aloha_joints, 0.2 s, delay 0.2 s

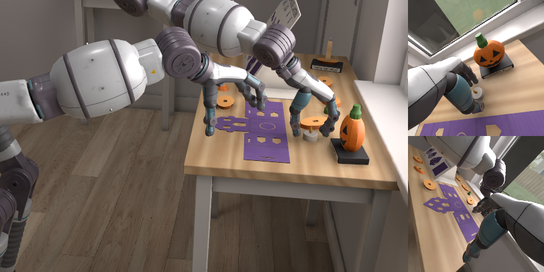R joints 31 29 -18 100 50 -56 -23, 719 -167 110, 24 14 -96, 72 64 28, 119, tips 21 -14 152, 30 130 154, 6 130 154. L joints 66 -2 -50 42 6 -60 57, 925 -33 29, 1 0 -100, -97 -26 -1, 56, tips 21 -20 153, 30 -96 155, 6 -97 154. Torso joints 538. Base. Camera 731 -1394 635, -6 90 -43, 100 9 5
[1.160, -0.027, -0.866, 0.731, 0.109, -1.054, 0.992, 0.47, 0.021, -0.020, 0.153, 0.030, -0.096, 0.155, 0.006, -0.097, 0.154, 0.541, 0.500, -0.321, 1.748, 0.866, -0.972, -0.407, 1.00, 0.021, -0.014, 0.152, 0.030, 0.130, 0.154, 0.006, 0.130, 0.154, 0.538, 0.000, 0.000, 0.000]

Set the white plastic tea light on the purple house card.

[1.171, -0.026, -0.920, 0.701, 0.133, -1.024, 1.026, 0.47, 0.022, -0.020, 0.153, 0.030, -0.096, 0.155, 0.006, -0.097, 0.154, 0.541, 0.500, -0.321, 1.748, 0.866, -0.972, -0.407, 1.00, 0.021, -0.014, 0.152, 0.030, 0.130, 0.154, 0.006, 0.130, 0.155, 0.539, 0.000, 0.000, 0.000]
